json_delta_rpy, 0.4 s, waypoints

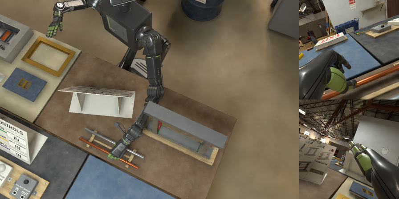R 331 -302 200, 45 67 -58, 59 27 76, 30, tips 56 104 74, 27 144 97, 4 154 102, -17 145 97, -39 121 88. L 661 438 74, 41 -28 -87, -91 -24 -35, 19, tips 15 -23 125, 15 -71 126, 6 -44 74, -10 -40 66, -22 -39 59. Base. Camera 732 816 1710, -28 -24 -93, -66 75 0

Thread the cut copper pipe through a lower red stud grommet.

{"right": {"position": {"x": 0.1, "y": -0.1, "z": -0.1}, "rotation": {"roll": 0.0, "pitch": -0.1, "yaw": 0.0}, "thumb": {"thumb_x": -0.1, "thumb_y": 0.3, "thumb_z": 0.1}, "ring": {"ring_x": 0.0, "ring_y": 0.1, "ring_z": -0.1}, "little": {"little_x": -1.1, "little_y": 1.6, "little_z": -2.6}}, "left": {"position": {"x": 6.2, "y": -8.7, "z": -29.8}, "rotation": {"roll": 0.2, "pitch": -0.6, "yaw": 0.0}, "grip": 0.21, "thumb": {"thumb_x": 0.1, "thumb_y": 0.0, "thumb_z": 0.0}, "index": {"index_x": -0.2, "index_y": 0.4, "index_z": 0.0}, "middle": {"middle_x": 0.0, "middle_y": 0.0, "middle_z": 0.1}, "ring": {"ring_x": 0.0, "ring_y": 0.1, "ring_z": 0.0}, "little": {"little_x": 0.2, "little_y": 0.0, "little_z": 0.1}}}
